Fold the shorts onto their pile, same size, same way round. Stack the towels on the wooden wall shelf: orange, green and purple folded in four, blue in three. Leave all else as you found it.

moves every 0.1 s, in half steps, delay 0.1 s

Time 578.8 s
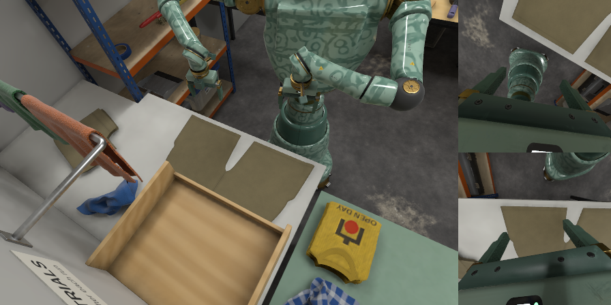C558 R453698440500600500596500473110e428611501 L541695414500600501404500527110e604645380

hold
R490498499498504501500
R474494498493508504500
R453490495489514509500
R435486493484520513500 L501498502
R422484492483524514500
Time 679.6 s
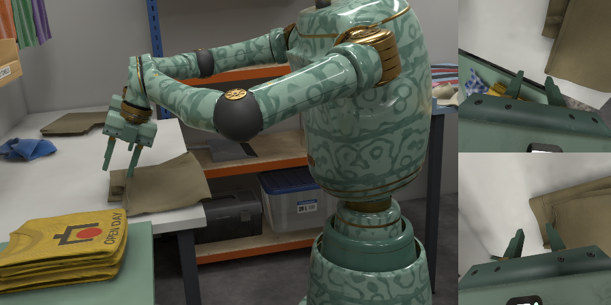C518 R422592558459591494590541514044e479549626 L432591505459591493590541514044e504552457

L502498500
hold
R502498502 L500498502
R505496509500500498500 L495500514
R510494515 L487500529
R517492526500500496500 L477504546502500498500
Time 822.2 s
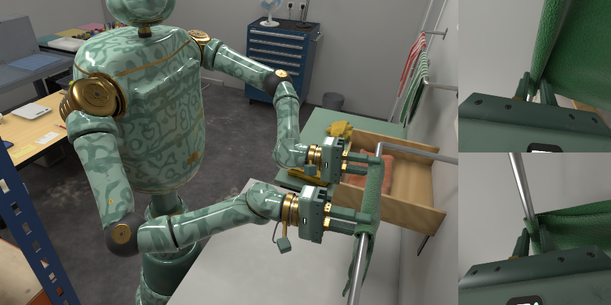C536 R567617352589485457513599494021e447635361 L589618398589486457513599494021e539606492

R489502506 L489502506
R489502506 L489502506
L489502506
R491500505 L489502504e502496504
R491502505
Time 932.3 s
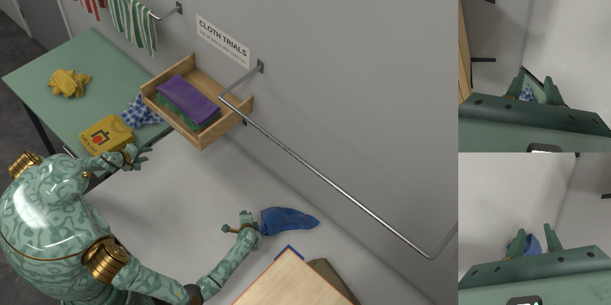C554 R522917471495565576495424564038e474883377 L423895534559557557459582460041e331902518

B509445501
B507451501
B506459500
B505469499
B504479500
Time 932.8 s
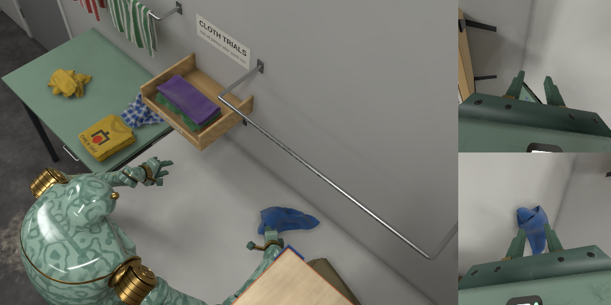C554 R545917453495564576495423564038e498883358 L446894516559557557459582460041e356902499

B502489500
hold
hold
hold
hold
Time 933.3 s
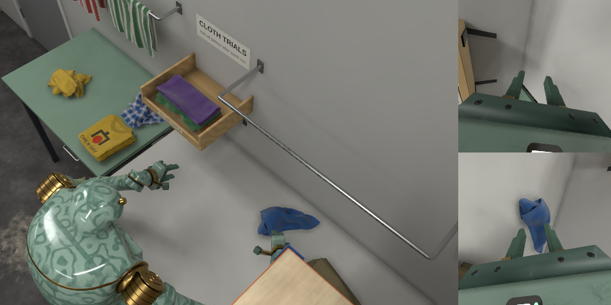C554 R548917451495564576495424564038e500883357 L449895513559557557459582460041e358902498

R498506506506502500505
R494514510511506499512
R490524518517510502500
R492530522523512501506
R493536520523514501500
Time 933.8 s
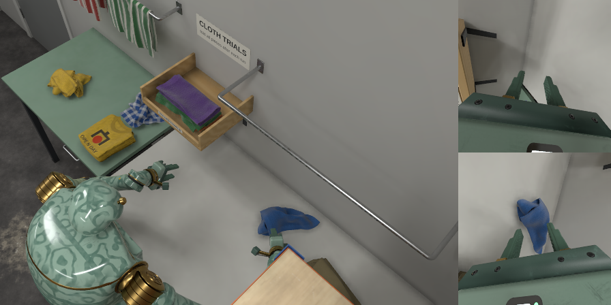C554 R547920453498559581498419559050e497887357 L449895513559557557459582460041e358902498

R496538517521514500503
R495540515517512499500
R497540513514508499500
R499532510511506499500
R500524506508504499500
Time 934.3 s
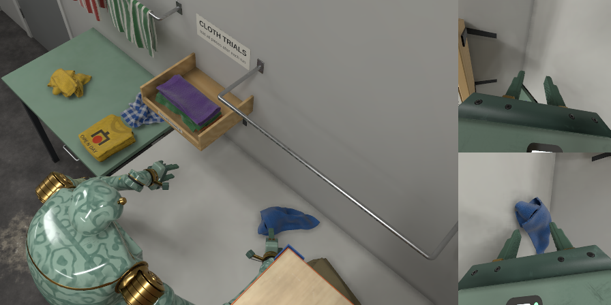C554 R546930457507544589504410544059e488896361 L449895513559557557459582460041e358902498

R500512503504504498500
hold
hold
hold
R496502505
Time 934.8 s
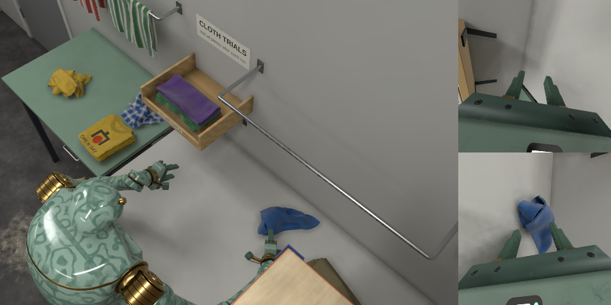C554 R546934458510541591504409540059e486898363 L449895513559557557459582460041e358902498

R492506512500498500500
R494508519
R500510521
R501508520
R503504518
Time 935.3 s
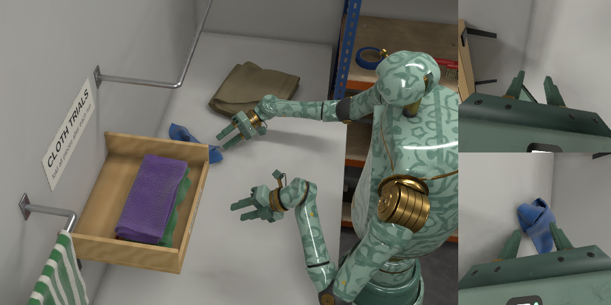C547 R494890623421540454465409480059e607853631 L508849515420557515557582490041e574856450

R486500491
R486500491
R486500493
R486498493
R488498495
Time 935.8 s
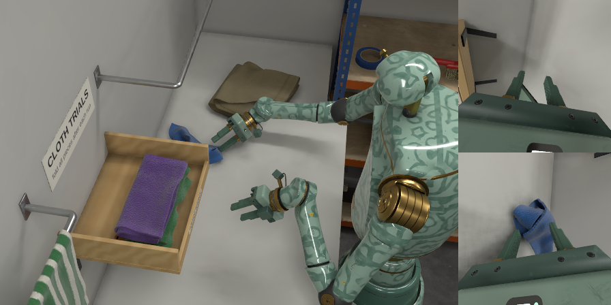C547 R490890621421540454465409480059e602852628 L508849515420557515557582490041e574856450

R490498494
R493498496
R495498495
hold
hold
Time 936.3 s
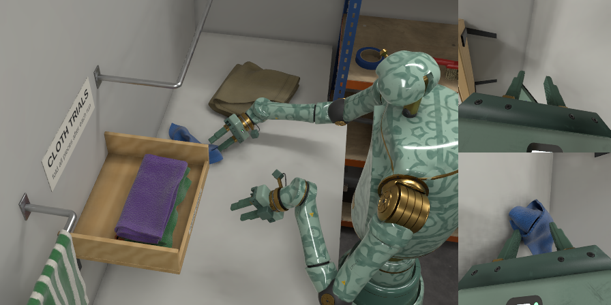C547 R488890620421541454465409480059e600852627 L508849515420557515557582490041e574856450

hold
R502498501500502500500
R507496504
R510494506
R512492505
R512490505
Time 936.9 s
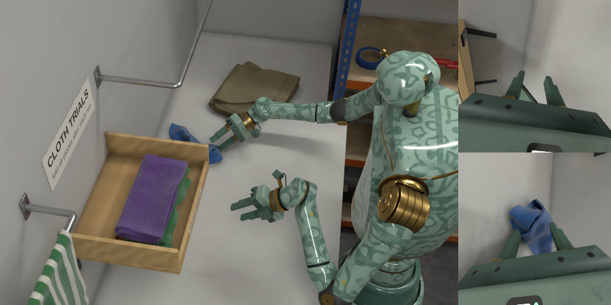C547 R489889621421541455465409480059e601852628 L508849515420557515557582490041e574856450

R511488503
R509488502
R507486502
R504484501
R502484500
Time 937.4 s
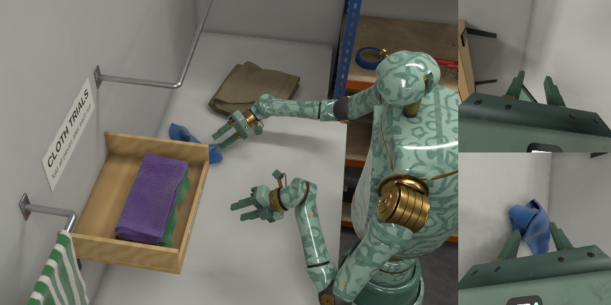C547 R491886622420541455465409480059e604852630 L508849515420557515557582490041e574856450

R498486499
R495488497
R495490495
R493490496
R493492496
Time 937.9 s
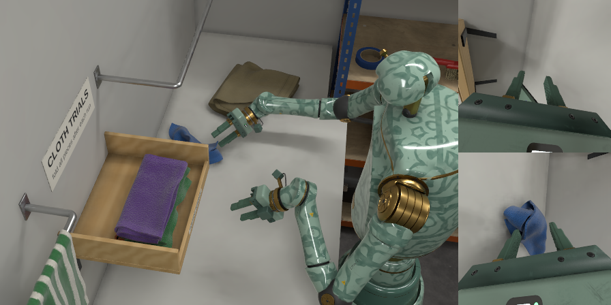C547 R490883621421541455465409480059e604851631 L508849515420557515557582490041e574856450

R493494496
hold
hold
hold
R506500501497502497497
R511502502492502492492
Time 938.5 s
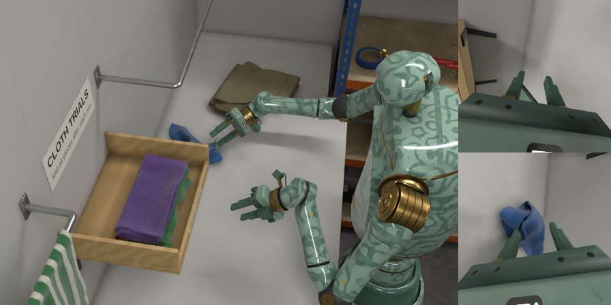C547 R489882620421541455465409480059e603851631 L508849515420557515557582490041e574856450

R514502505484504485500
R516502506479506482495
R514502507479506480500
R510504508479506480496
R505504511479506480500
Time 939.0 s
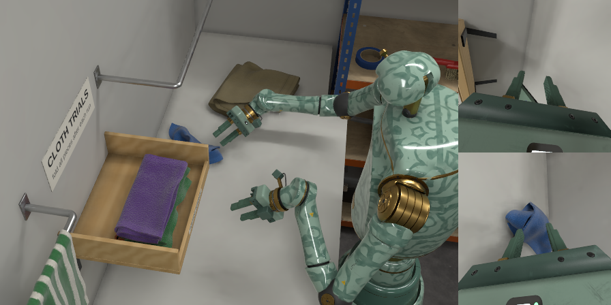C547 R492883622424544452453412494046e605850634 L508849515420557515557582490041e574856450

R503506512479506480495
R502506510479506480500
R502506510479506480495
R500506510479506480500
R498506511479506480500
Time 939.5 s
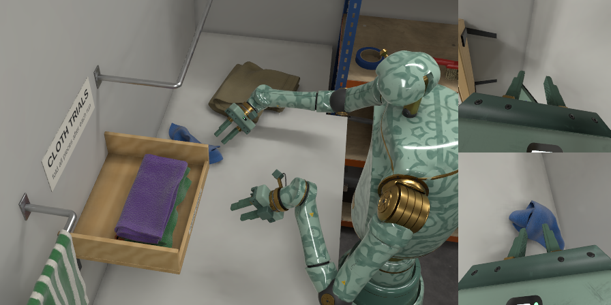C547 R493885624430548447438423513032e601846636 L508849515420557515557582490041e574856450

R498506509484506483500
R498504507487504489496
R496506499
R490506492
R487510489
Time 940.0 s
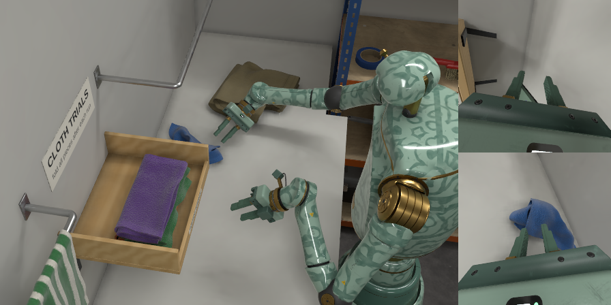C547 R492886626433548443430434526028e596844635 L508849515420557515557582490041e574856450

R487510489
R487508489
R487508491
R490506492
R492506494
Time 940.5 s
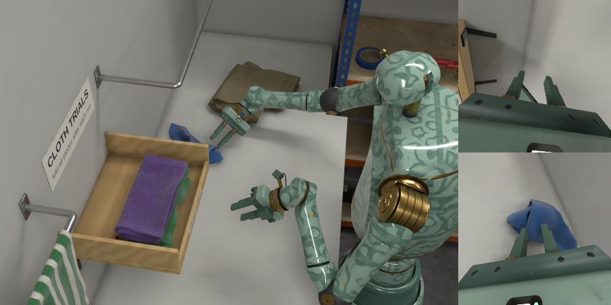C547 R489889623434548443430434525028e592843632 L508849515420557515557582490041e574856450

hold
R500500498
hold
hold
R503494503505500503503
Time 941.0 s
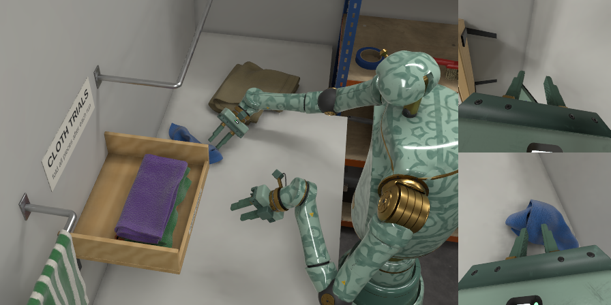C547 R488890622434548443430434526028e590843631 L508849515420557515557582490041e574856450

R508488508508498508510
R513484513515496513500
R516480515521494520507
R517486510524492523500
R515492505526492524506
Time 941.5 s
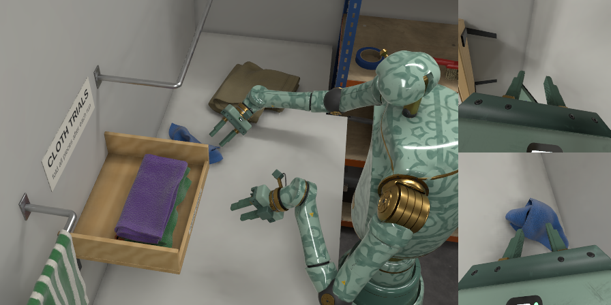C547 R490887625430548447437423514045e596845634 L508849515420557515557582490041e574856450

R514496499526492524500
R514498499526492524506
R514502499527492526500
R514506497526492524503
R511508495523492519500
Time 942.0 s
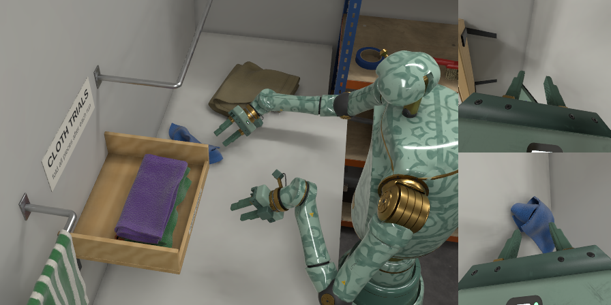C547 R494887625423543453456411490060e605850634 L508849515420557515557582490041e574856450

R507506496516494515500
R504502499508498508500
R502500500
hold
hold
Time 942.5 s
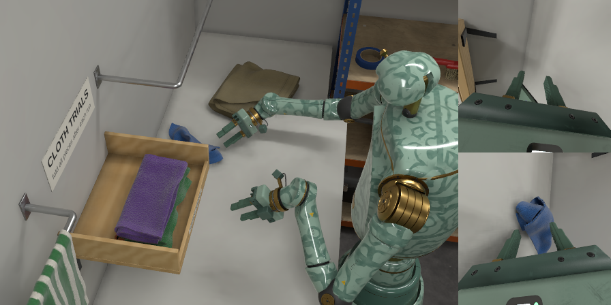C547 R495888625420541455464409480060e608852632 L508849515420557515557582490041e574856450

hold
hold
hold
R500500498
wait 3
R496506499
R489512498
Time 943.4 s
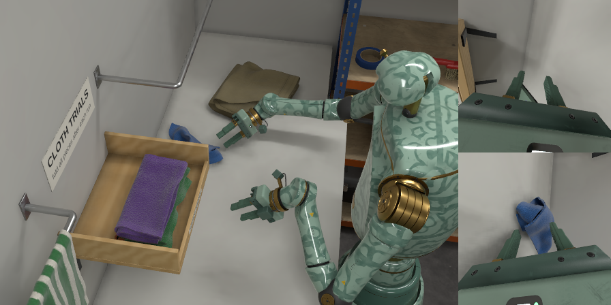C547 R495888624421541455464409480060e608853632 L508849515420557515557582490041e574856450

R485510495
R484504492
R484502492
R484498492
R486498491
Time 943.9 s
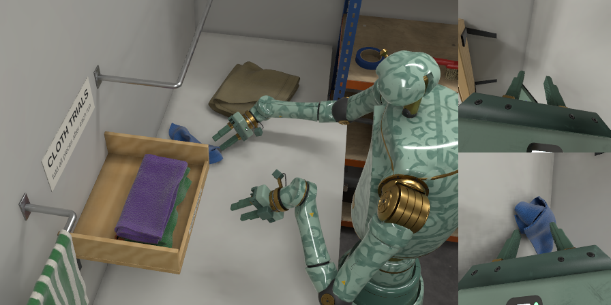C547 R490890623421541455464409480060e602852629 L508849515420557515557582490041e574856450

R486500491
R488498495
R491496496
R498496499
R505496503498500500500
